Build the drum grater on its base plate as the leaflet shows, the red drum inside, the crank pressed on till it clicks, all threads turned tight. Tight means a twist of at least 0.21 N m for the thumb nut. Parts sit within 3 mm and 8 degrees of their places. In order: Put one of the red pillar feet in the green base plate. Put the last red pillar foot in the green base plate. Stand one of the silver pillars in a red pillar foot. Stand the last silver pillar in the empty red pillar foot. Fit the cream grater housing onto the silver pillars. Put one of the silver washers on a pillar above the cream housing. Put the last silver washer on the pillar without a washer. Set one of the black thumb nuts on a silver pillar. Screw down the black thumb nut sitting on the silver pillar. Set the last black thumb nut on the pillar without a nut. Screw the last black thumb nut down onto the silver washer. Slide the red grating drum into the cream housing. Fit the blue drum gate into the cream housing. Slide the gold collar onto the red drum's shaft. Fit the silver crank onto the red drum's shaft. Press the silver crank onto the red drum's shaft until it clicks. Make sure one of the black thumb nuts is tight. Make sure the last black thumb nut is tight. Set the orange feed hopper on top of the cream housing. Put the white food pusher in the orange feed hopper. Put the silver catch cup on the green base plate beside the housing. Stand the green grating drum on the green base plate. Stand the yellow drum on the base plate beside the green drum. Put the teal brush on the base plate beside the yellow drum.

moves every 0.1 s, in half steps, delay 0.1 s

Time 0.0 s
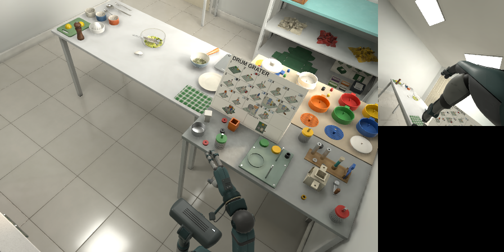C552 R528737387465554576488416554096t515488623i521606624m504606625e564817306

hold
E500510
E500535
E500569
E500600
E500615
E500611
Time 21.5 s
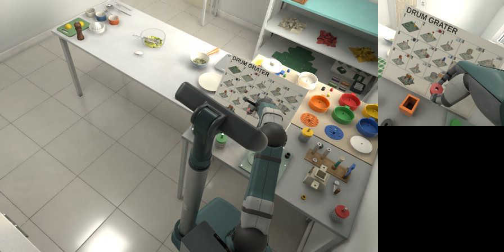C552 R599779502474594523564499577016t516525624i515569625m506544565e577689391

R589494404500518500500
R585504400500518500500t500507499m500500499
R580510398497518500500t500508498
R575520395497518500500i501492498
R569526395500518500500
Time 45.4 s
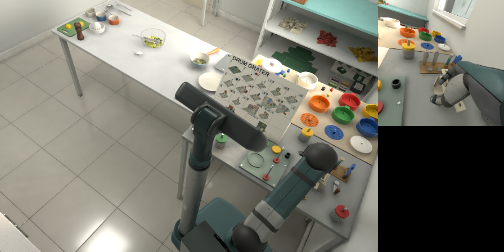C552 R667800430489593535596501528019t515522625i515571625m507543574e607681365

R611488567499502499500
R608488567
R603488564500500497500
R595488557500500497500
R570492542
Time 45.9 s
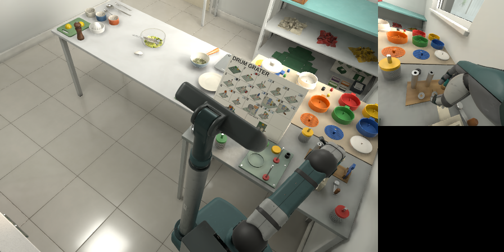C552 R695796447490594533596501527019t515522625i515571625m507543574e617699371

R544496525
R522498512
R511498506
R505498503
R503502500500500500500
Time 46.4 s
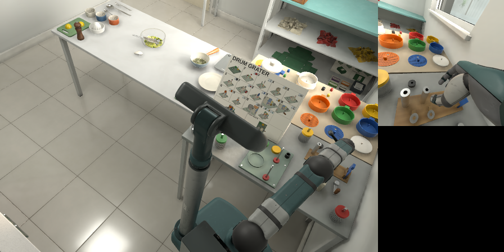C552 R706795454491594533596500527019t515522625i515571625m507543574e621712374

hold
hold
hold
R492512521500496500500
R485528540500494500500
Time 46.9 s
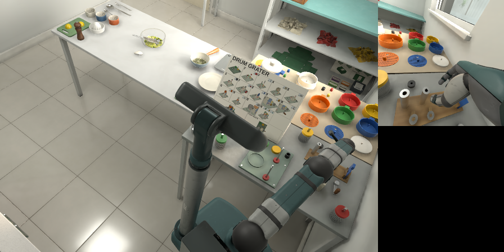C552 R706795454491594533596500527019t515522625i515571625m507543574e621712374

R488544535
R496548514t500506500i500496500
R500534500
R500518500i500495500
Ri500498500
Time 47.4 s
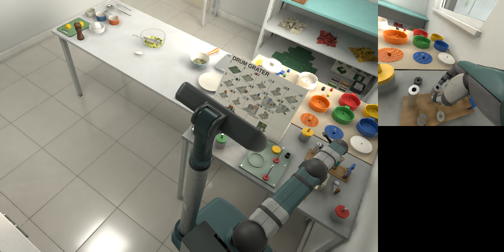C552 R704804460490594532596500529013t515527625i515568625m507543574e622722377

Rt500506499i500495499m500500498
Rt500502499i500498499m499500500
Rt500505499i500495499m500500499
Rt500499500i500501500m500500501
Rt500504499i500497500
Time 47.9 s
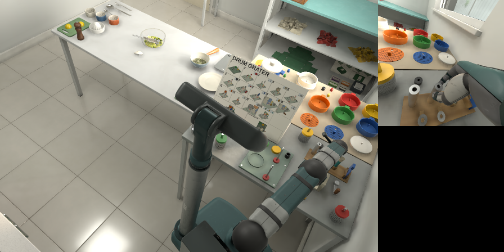C552 R704805460490594533596500529008t515531624i515564625m506543573e622723377

Rt501507498i501495499m500500497
hold
Ri501494499
Rm500500497
Rm500500497
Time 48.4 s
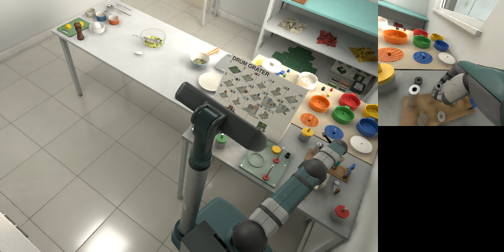C552 R704805460490594533596500529006t515532623i516564625m507543570e622723377

Rm500500497
R499488499m500500497
R499470499
R490458498i501494498m500500497
R473460497500498500500
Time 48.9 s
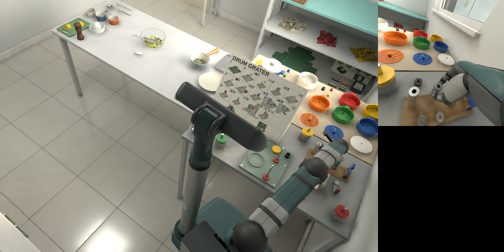C552 R704801460490594533596500529006t515532624i516564625m507543566e621721377

R446462494500494500500
R420456491500492500500t501506499m500501499
R401448489500492500500
R394442487500490500500
R394442487499490501500
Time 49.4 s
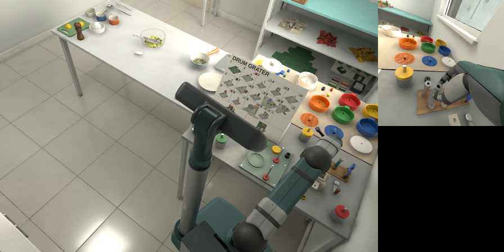C552 R686790458489594533594499534006t515532624i516564625m507544564e614699375

R394442490499490501500
R393442491499488501500
R391442490499488501500
R391446490499488501500
R390448491500486500500
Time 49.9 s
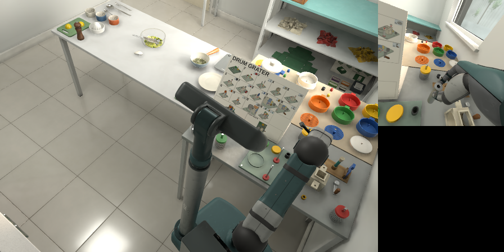C552 R659775454486594531590499543006t515532624i516564625m507544563e598676368

R396460492500486500500
R408476494499488501500
R432494496500492503500
R460508501
R480512502499498501500
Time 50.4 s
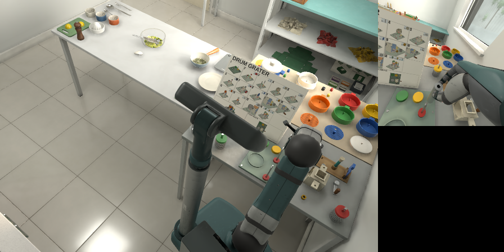C552 R637768451483594530586499552006t515532624i516564625m507544563e585665361

R493510501499498501500
R499506501
hold
hold
hold
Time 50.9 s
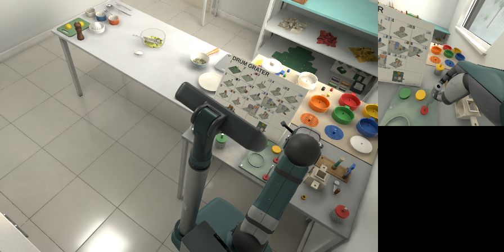C552 R635770452482594529585500553006t515532624i516564625m507544563e585666362

hold
hold
R500502500
R501506501499498499500
R501508501
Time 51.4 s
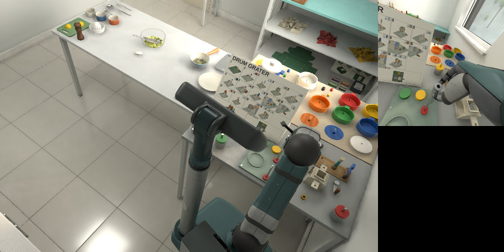C552 R635771452482594529585500553006t515532624i516564625m507544563e585666362

R501506501
R500506500
R500506500
R500506500
R500510500
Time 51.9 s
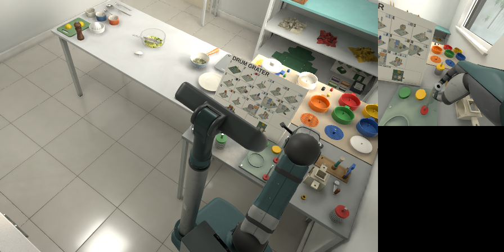C552 R636773452482594529585500553006t515532624i516564625m507544563e586667363

R499526499
R499546499
R500568500
R500584500
R501588499
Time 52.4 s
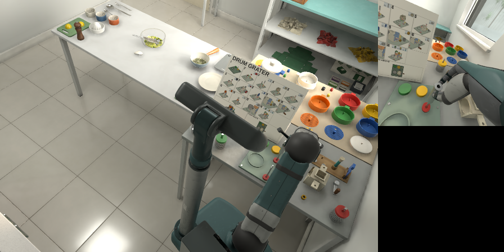C552 R635784452482594529585500553006t515532624i516564625m507544563e588670367

R501582499
R501564499
R500542500t502505499i500496499m500501499
R500518500t501502500i500499500m500501500
Rt500499500i500501500m500499500
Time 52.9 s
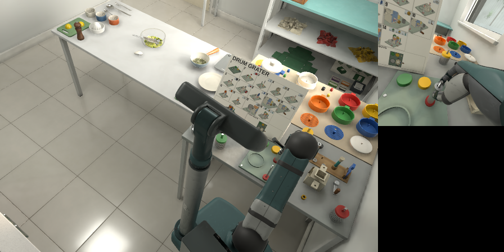C552 R636801452482594529585500553007t516532624i516564625m507545563e594681376

Rt499497500i500503500m500499501
hold
Rt500498500
Ri500499500
Rt500497500i500500501m500500504
Ri500501500m500500506
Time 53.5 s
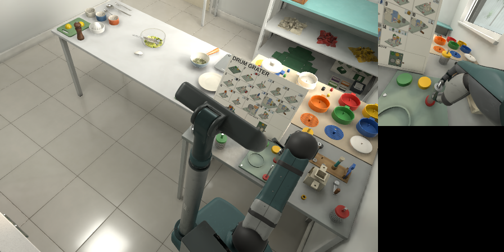C552 R636801452482594529585500553011t515529624i516567625m507544564e594681376

Rt500497500m500499507
Ri499501500m500500505
Ri499501500m500500505
Rm500500502
R500496500m499500502
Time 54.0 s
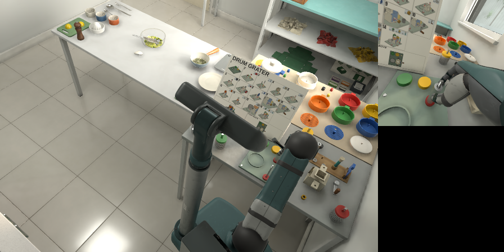C552 R636801452482594529585500553015t515526624i515568625m507543572e594681376

R500476500
R501448499t500496500i500503500
R511422501500502500500
R525412504500504500500t500497500
R546428510500506500500
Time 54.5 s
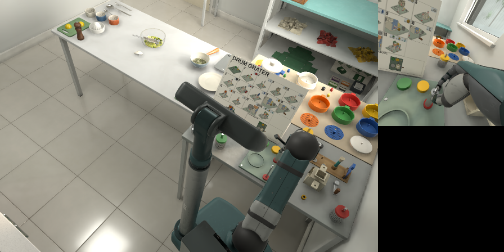C552 R636791452482594529585500553018t515523624i515570625m506543574e592676372

R567454512500508500500
R591486518500512500500
R608512518500514500500
R617532519500514500500
R618542518500512500500
